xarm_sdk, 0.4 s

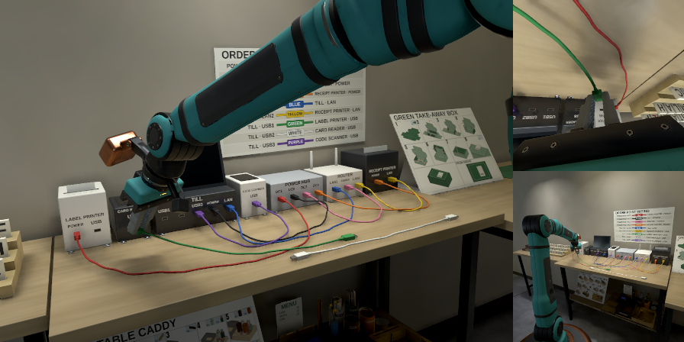R 709 394 81, 45 35 -82, -61 79 0, 15. Camera -97 413 330, 93 -32 -19, -34 -94 -5
arm.set_servo_cartesian([708.5, 393.9, 80.6, -179.9, 34.6, -142.1])
arm.set_gripper_position(119)

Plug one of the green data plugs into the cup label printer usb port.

arm.set_servo_cartesian([753.1, 459.4, 76.2, -179.9, 35.2, -162.3])
arm.set_gripper_position(0)
